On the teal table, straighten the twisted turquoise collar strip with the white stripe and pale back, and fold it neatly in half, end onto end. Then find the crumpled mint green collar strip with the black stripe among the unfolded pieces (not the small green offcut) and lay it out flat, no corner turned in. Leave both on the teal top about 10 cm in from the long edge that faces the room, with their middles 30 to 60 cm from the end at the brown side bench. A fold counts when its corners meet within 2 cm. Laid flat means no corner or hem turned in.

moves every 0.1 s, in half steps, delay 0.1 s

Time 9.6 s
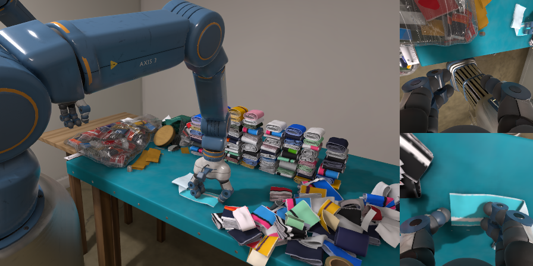C519 R517613433500600501412499547049t500463616i515535617m485535617e499501384 L405574478535591477575458449044t500534616i515468617m485468617e362476435

Rm500501500
hold
Ri500501500
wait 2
Rt500503500i500497500m500497500
Rt500509500i500491500m500492500
Rt500512500i500489500m500489500
R500506500t500512500i500488500m500488500
Rt500503499i500498499m500498499
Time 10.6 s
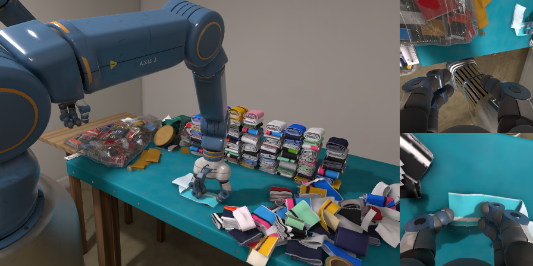C519 R517613433500600501412500547036t500471616i515529617m485529617e499501384 L405574478535591477575458449044t500534616i515468617m485468617e362476435

Rt500510496i500491497m500492497
R501504498t500516492i500486494m500487494
Rt500517491i500484494m500485494
R499502497i500489495
R498502499t500505498i500494498m500494498
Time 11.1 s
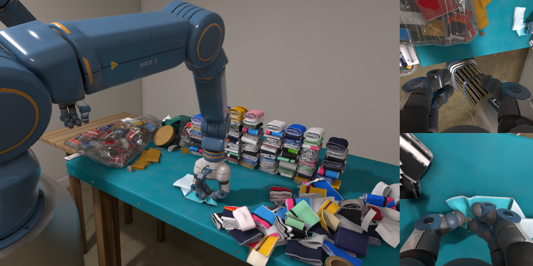C519 R517613433500600500412499547005t500488609i515515613m485515613e499502384 L406575478535591477575458449044t500534616i515468617m485468617e362476435

R500502500t500499503i500499501m500499501
R500504500t500496504i500502502m500502502
Rt500495504i500503503m500504503
Rt500495504i500504503m500504503
Rt500495504i500505504m500504503
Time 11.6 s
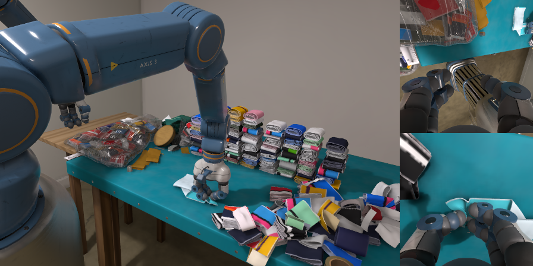C519 R517614433500600501412499547003t500487611i515513613m485513613e499502384 L406574478535591477575458449044t500534616i515468617m485468617e362476435

R498504499t500495503i500505503m500504503
Rt500495503
R499508497
Ri500505503m500504503
Rt500495503
Rm500505502
R499508497499500502500
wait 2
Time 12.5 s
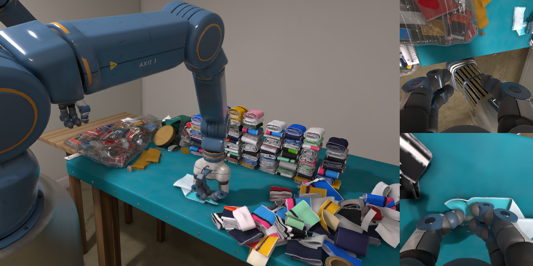C519 R517613433500600501412499547008t500485613i515515615m485515615e499502384 L405575478535591477575458449044t500534616i515468617m485468617e362476435

Rt500497502i500503502m500502502
R498506499t500503499i500498499m500497499
Rt500508495i500493496m500492496
R499504497t500512492i500490494m500489494
hold
Rt500506497i500495498
hold
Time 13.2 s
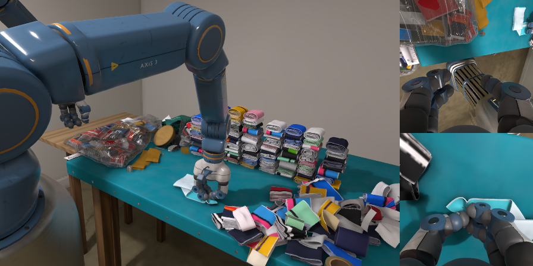C519 R517614433499600500412499547000t500493608i515508611m484509612e499502384 L406575478535591477575458449044t500534616i515468617m485468617e362476435

Ri500497499
Rt500504498m501495498
Ri500496498m501494497 Lt500497500i500503500m500503500
R500496500t500505497 Lt500491500i500509500m500509500
R500492500 Lt500488500i500512500m500512500
R500486500i500496498m501494496 Lt500488500i500512500m500512500
R498480499m501493496 Lt500490500i500510500m500510500
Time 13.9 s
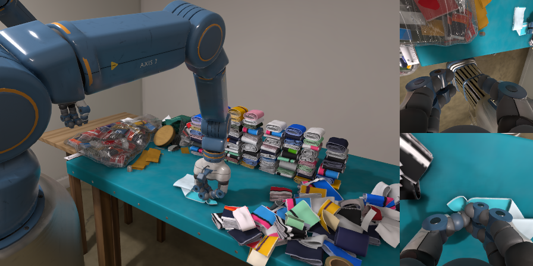C519 R517613433499600500412499547000t500494609i515507612m484509613e499502384 L406575478535591477575458449031t500527616i515473618m485473618e362476435

R496468498t500505496 Lt500495498i500505498m500505498
R495454498 Lt500498500i500503500m500503500
R495426498i500496498 Lt500498499i500502499m500502499
R492404494t500506496 Lt500492496i500507497m500507497
R492396492 Lt500498500i500502500m500502500
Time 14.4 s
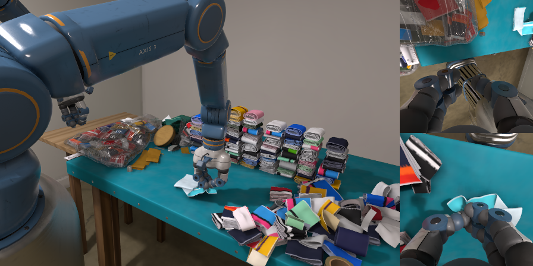C519 R516601433499600501412499547000t500494609i515506612m484508613e498492381 L406575478535591477575458449014t500519615i515482617m485482617e362476435

R494396489 Lt500498499i500502499m500502499
R500396485500498500500i500496497m501493496 Lt500494497i500506497m500506497
R504396482 Lt500502501i500499500m500499500
R504398482498496499500 Lt500497499i500503499m500503499
R506398481t500506496 Lt500494496i500506497m500506497
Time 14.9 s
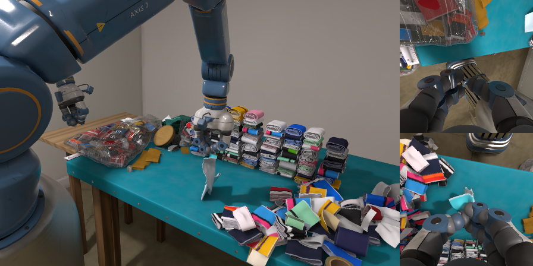C519 R515572429500600501411499546000t500494610i516506612m483508613e495472370 L406575478535591477575458449003t500513613i515487615m485487615e362476435

R506398481499496502500 Lt500502501i500498501m500498501
R506398481499496502500 Lt500499500i500501500m500501500
R506398481498496499500m502493495 Lt500505504i500496503m500496503
R506398481i499495497 Lt500502501i500499501m500499501
R506398481500496500500 Lt500497499i500502499m500502499
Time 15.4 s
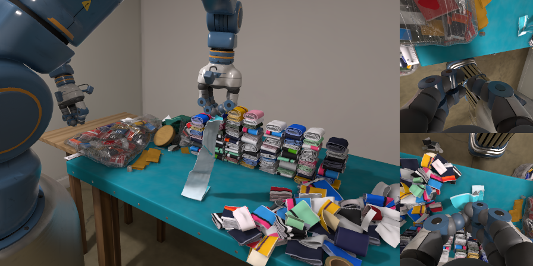C519 R517543424500600500410500543000t500495610i516506612m483508613e491459358 L406575478535591477575458449002t500513613i515488615m485488615e362476435

R506402481 Lt500501501i500499501m500499501
R505422485500498500500m502492495 Lt500499500i500501500m500501500
R502446490 Lt500498499i500502499m500502499
R502472496 Lt500503502i500498501m500498501
Rt500506495
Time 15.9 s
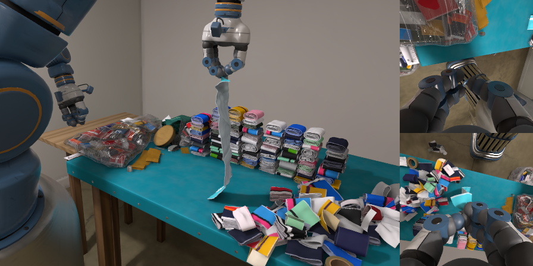C519 R518520420500600501409500541000t500495610i516505612m483508614e488452349 L406575478535591477575458449002t500513614i515488616m485488616e362476435

hold
hold
hold
hold
hold
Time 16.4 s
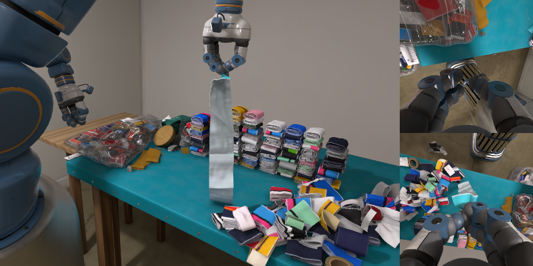C519 R519519420500600500409500541000t500495610i516505612m483507614e488452350 L406575478535591477575458449007t500516616i515486617m485486617e362476435

hold
hold
hold
hold
hold
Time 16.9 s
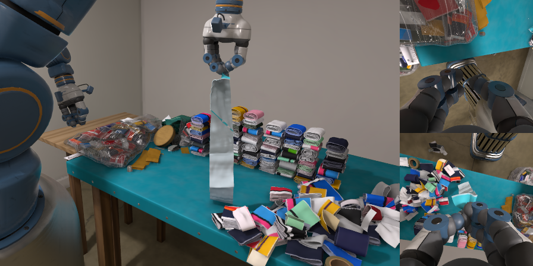C519 R519519420500600500409500541000t500495610i516505612m483507614e488452350 L406575478535591477575458449007t500516616i515486617m485486617e362476435

hold
hold
hold
hold
hold
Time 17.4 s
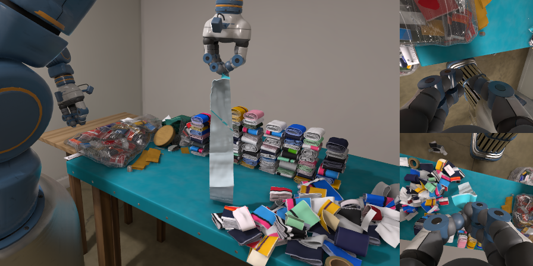C519 R519519420500600500409500541000t500495610i516505612m483507614e488452350 L406575478535591477575458449007t500516616i515486617m485486617e362476435

hold
hold
R498498499500498500500
R499496497500492500500
R499492497500484500500
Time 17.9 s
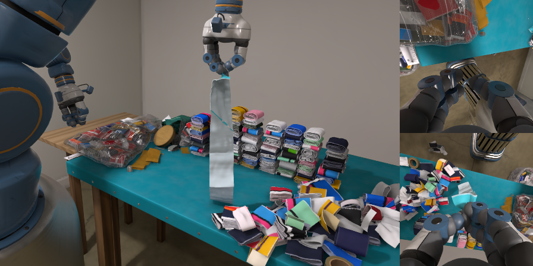C519 R518519420500600500408500540000t500495610i516505612m483507614e488452350 L406575478535591477575458449007t500516616i515486617m485486617e362476435

R500486496500476500500
R500482496500468500500
R501482494500466500500
R501482494498466499500
R500482496498466499500
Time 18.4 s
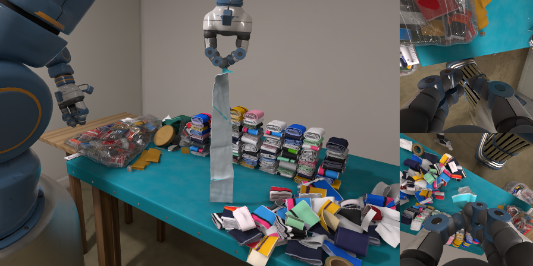C519 R519515419500600500401500514000t500495610i516505612m483507614e488452348 L406575478535591477575458449007t500516616i515486617m485486617e362476435

R500484496500468500500
R500486496500474500500
R500488496500480500500
hold
hold
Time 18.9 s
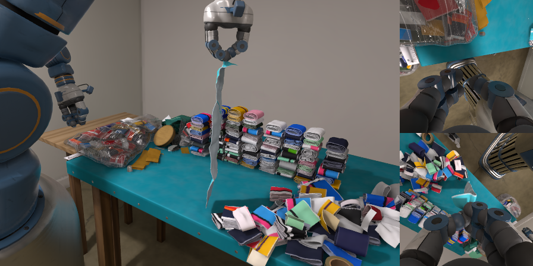C519 R519511418500600500401500489000t500495610i516505612m483507614e488451347 L406575478535591477575458449007t500516616i515486617m485486617e362476435

hold
hold
hold
hold
hold
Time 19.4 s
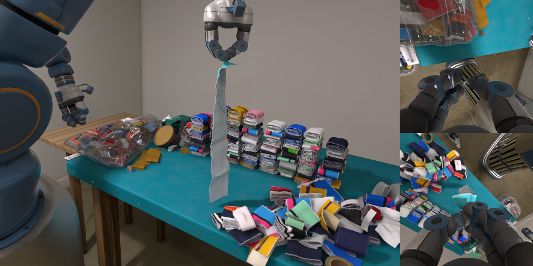C519 R519512418500600500401500489000t500495610i516505612m483507614e488451347 L406575478535591477575458449007t500516616i515486617m485486617e362476435

hold
hold
hold
hold
hold
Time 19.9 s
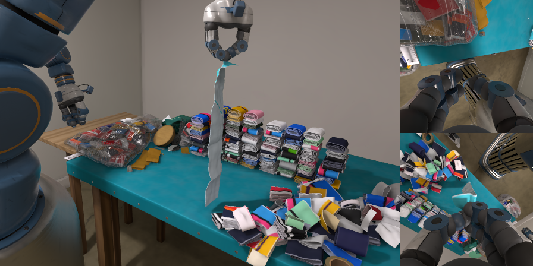C519 R519512418500600500401500489000t500495610i516505612m483507614e488451347 L406575478535591477575458449007t500516616i515486617m485486617e362476435

hold
hold
hold
hold
hold
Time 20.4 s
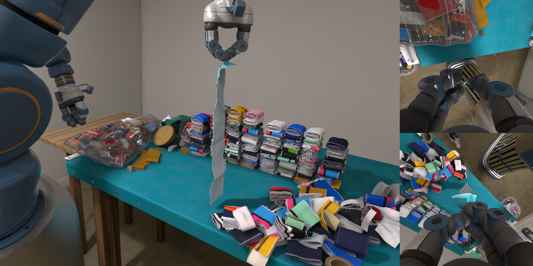C519 R519512418500600500401500489000t500495610i516505612m483507614e488451347 L406575478535591477575458449007t500516616i515486617m485486617e362476435

hold
hold
hold
hold
hold
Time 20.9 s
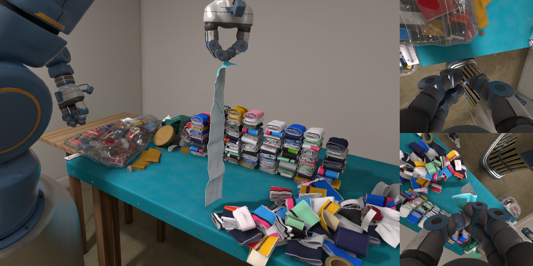C519 R519512418500600500401500489000t500495610i516505612m483507614e488451347 L406575478535591477575458449007t500516616i515486617m485486617e362476435

hold
hold
hold
hold
hold
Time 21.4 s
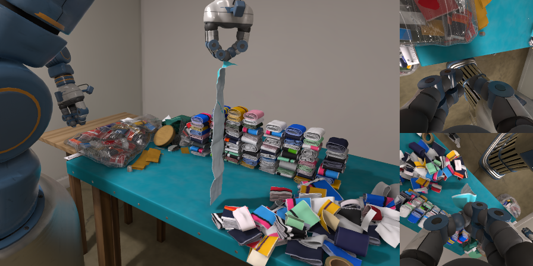C519 R519512418500600500401500489000t500495610i516505612m483507614e488451347 L406575478535591477575458449007t500516616i515486617m485486617e362476435

hold
hold
hold
hold
hold
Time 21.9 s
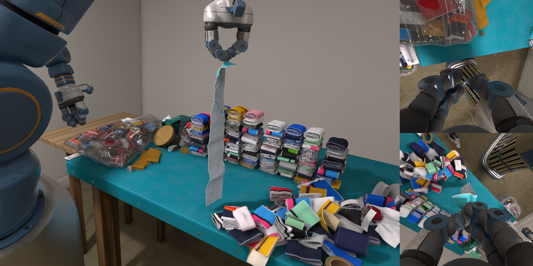C519 R519512418500600500401500489000t500495610i516505612m483507614e488451347 L406575478535591477575458449007t500516616i515486617m485486617e362476435

hold
hold
hold
hold
hold
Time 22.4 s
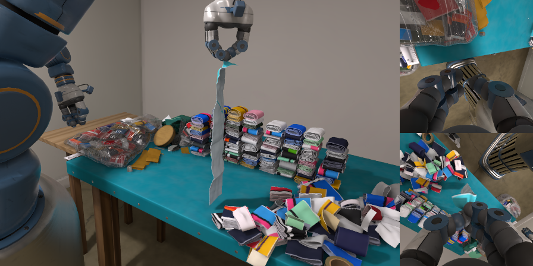C519 R519512418500600500401500489000t500495610i516505612m483507614e488451347 L406575478535591477575458449007t500516616i515486617m485486617e362476435

hold
hold
hold
hold
hold
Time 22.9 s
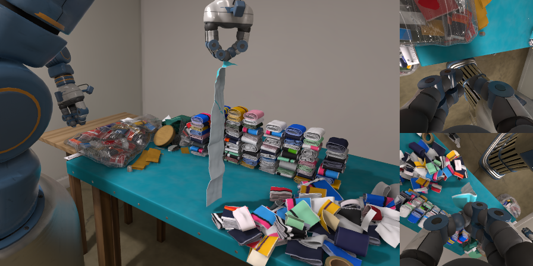C519 R519512418500600500401500489000t500495610i516505612m483507614e488451347 L406575478535591477575458449007t500516616i515486617m485486617e362476435

hold
hold
hold
R496500498
R489502495
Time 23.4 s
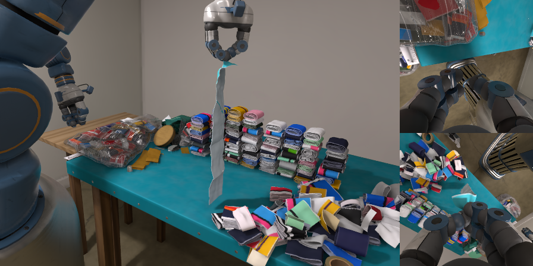C519 R519512418500600500401500489000t500495610i516505612m483507614e488451347 L406575478535591477575458449007t500516616i515486617m485486617e362476435

R478506490
R464512486500504500500
R456516487502506501500
R453524497502508501500
R455532508500510500500
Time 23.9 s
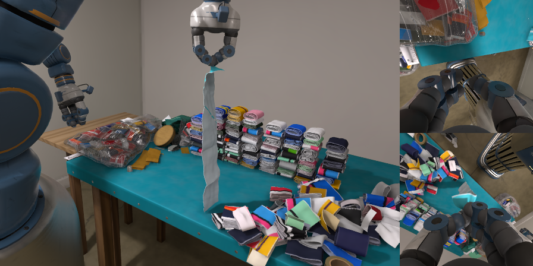C519 R510515415500600500400500492000t500495610i516505612m483507614e486449343 L406575478535591477575458449007t500516616i515486617m485486617e362476435

R459538519500512500500
R463542525500514500500
R462542527500512500500
R461540529500512500500
R454548534500514500500
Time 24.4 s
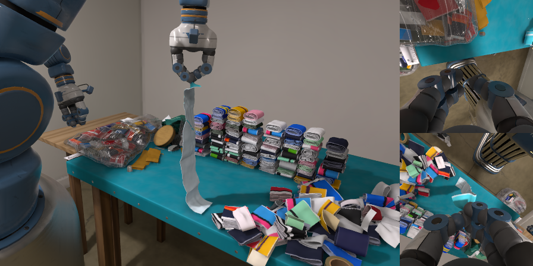C519 R499526421500600500400500504000t500495610i516505612m483507614e485450348 L406575478535591477575458449007t500516616i515486617m485486617e362476435

R446556542500514500500
R443558545500516500500
R442558546502516501500
R440558546502516501500
R440558546500516500500
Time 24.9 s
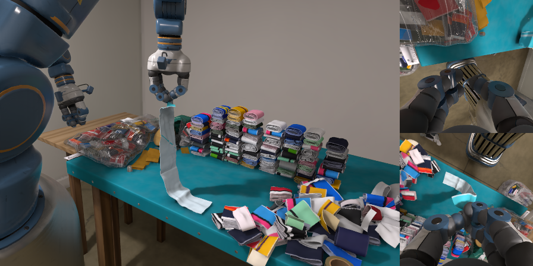C519 R484542434500600500402500519000t500495610i516505612m483507613e482455361 L406575478535591477575458449007t500516616i515486617m485486617e362476435

R440558546500516500500
R440558546500516500500e465532559
R440558546502516501500
R440558546503514499500
R440558546501516498500
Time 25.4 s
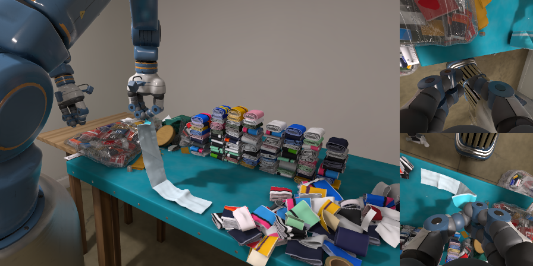C519 R467559447500600500406500534000t500495610i516505612m483507613e474464379 L406575478535591477575458449007t500516616i515486617m485486617e362476435

R442558546500516500500
R442558546502516501500
R441558544502516501500
R441558544500516500500
R443556545500514500500
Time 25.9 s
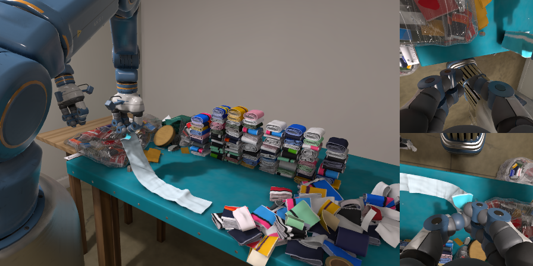C519 R450576460500600500412500548000t500495610i516505612m483507613e462479393 L406575478535591477575458449007t500516616i515486617m485486617e362476435

R453546536502512501500
R471532522502508501500
R502514501
R533502480t500506496
R562494464
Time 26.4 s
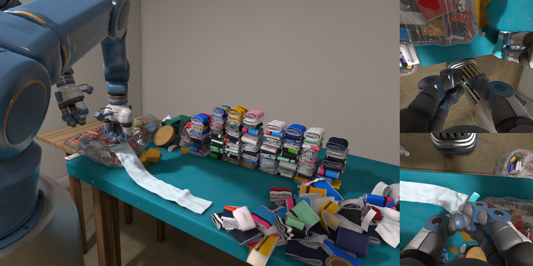C519 R444585465500600500416500555000t500495609i516505612m482506613e455491400 L405575478535591477575458449007t500516616i515486617m485486617e362476435

R578494452
R585498448
R582506449500502500500i499495497
R578516452
R574524452
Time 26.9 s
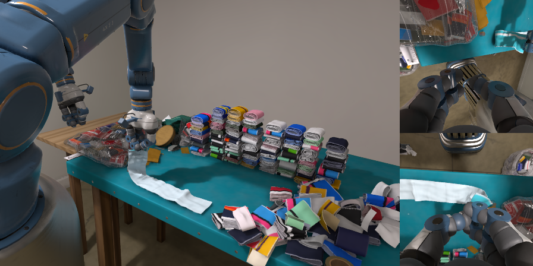C519 R465585452500600500417500556000t500496609i516505612m482505612e469482393 L406575478535591477575458449007t500516616i515486617m485486617e362476435

R571530453
R569534454t500506496
R568538456
R565536457
R547524468t500494506i499504507m502505508
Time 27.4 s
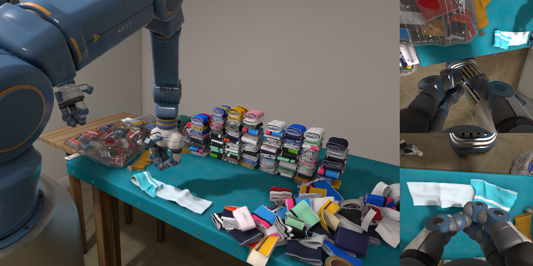C519 R485595440500600500417500555000t500497609i516505612m483504612e481483388 L406575478535591477575458449007t500516616i515486617m485486617e362476435

R519510487t500495507i499502507m502503508
Ri499501505m502502505
Ri499498501m501499501
Rt500504497i500495498m500496498
Rt500510493i500490495m500491496
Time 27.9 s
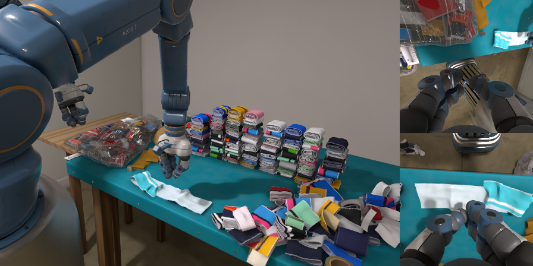C519 R489597437500600500417500555000t500492616i515508620m485508619e485484387 L405575478535591477575458449007t500516616i515486617m485486617e362476435

R491504500497502497500t500506495i500494497m500494497
R477512503495506491500t500494500i500504500m500504500
R460522506489512486500t500488502i499510499m501512501
R448530509485516480500t500485502i499515499m501515499
R450534508487516481500t500488502i499514499m501513500
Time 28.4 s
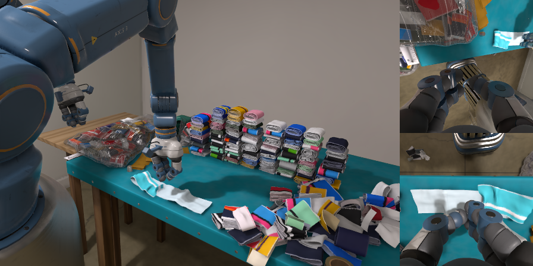C519 R483601438507599493421510561000t500488615i516507618m484509618e478486392 L406575478535591477575458449007t500516616i515486617m485486617e362476435

R463534505490512487500t500492501
R481532503494506493500
R493530501i500504500m500503500
R503522499
R512510492
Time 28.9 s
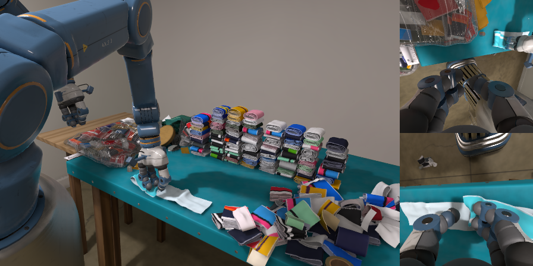C519 R476610439515598486427521565019t500478616i515520617m485520618e465495400 L406575478535591477575458449007t500516616i515486617m485486617e362476435

R517502490
R520500489
R517500490
R512498492
R506498496
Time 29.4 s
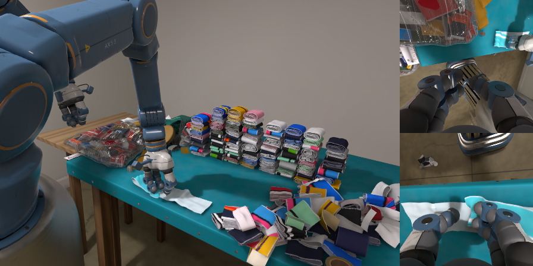C519 R481611437515598486427521565020t500478616i515521617m485520617e468495399 L406575478535591477575458449007t500516616i515486617m485486617e362476435

R503500499
hold
hold
R505498498500498500500
R513498495
R522500490500496500500
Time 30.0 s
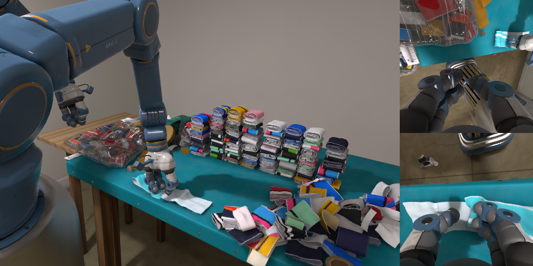C519 R482611437515598486426521565020t500478616i515521617m485520617e469495399 L406575478535591477575458449007t500516616i515486617m485486617e362476435

R526500490500494500500
R529498489500494500500
R530498487500494500500
R527500488500494500500
R527500488500494500500
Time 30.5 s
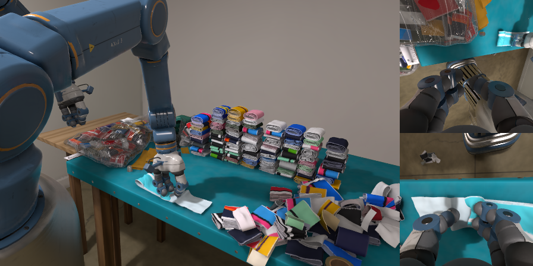C519 R489611434516598487423521561020t500478616i515521617m485520617e473494397 L406575478535591477575458449007t500516616i515486617m485486617e362476435

R530498487501494498500
R530498487501494498500
R528500486500496500500
R528500486500496500500
R528500486500496500500
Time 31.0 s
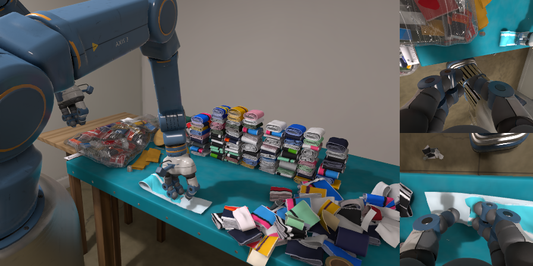C519 R497611431517598488420521557020t500478616i515521617m485520617e478494395 L406575478535591477575458449007t500516616i515486617m485486617e362476435

R526498485500496500500
R521498487
R515500491500498500500
R509500495
hold
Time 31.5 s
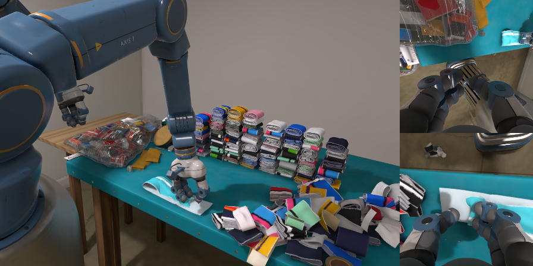C519 R503611427517598489419521554020t500478616i515521617m485520617e482493392 L406575478535591477575458449007t500516616i515486617m485486617e362476435

hold
hold
R503500497 L517504490
R507500494 L539512482
R512500488 L561518472
R515498485 L575522464
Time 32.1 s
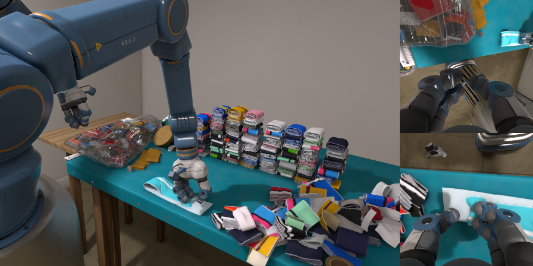C519 R505611427517598489419521554020t500478616i515521617m485520617e483493392 L410576476535591477575458450007t500516616i515486617m485486617e364476436

R515498485 L581524460
R517500486 L581524462
R517500486 L581524462
R517498486 L583524462
R516498483 L583524462
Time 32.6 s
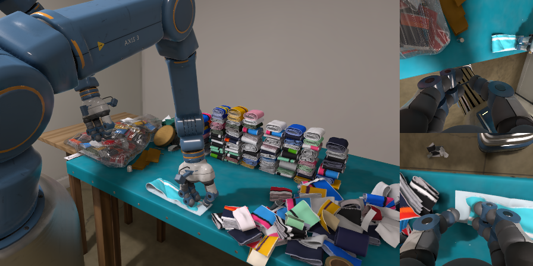C519 R509611423517598489418521554020t500478616i515521617m485520617e486492390 L432583466535591477575458449007t500516616i515486617m485486617e377478437

R516500483 L581524462
R514500489 L581522462
R510498493 L581524462
R504498495 L581524462
L581524462
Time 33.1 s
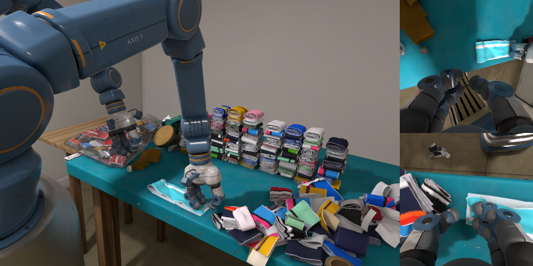C519 R513611419517598489418521554020t500478616i515521617m485520617e489492388 L455590455535591477575458449007t500516616i515486617m485486617e394484436

L581524462
L578522463
L564518469
L543514478
L521506487
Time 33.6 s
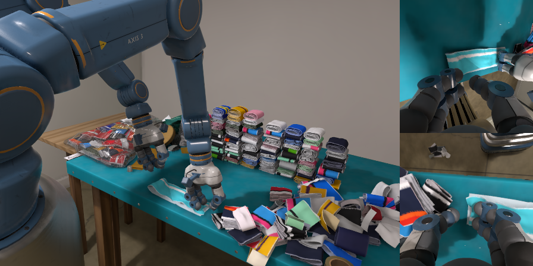C519 R513611419517598489418521554020t500478616i515521617m485520617e489491388 L476596445535591477575458449008t500516616i515486617m485486617e410491431

L506500496
L500498500498500499500
hold
L498500499500500500500
L501502498
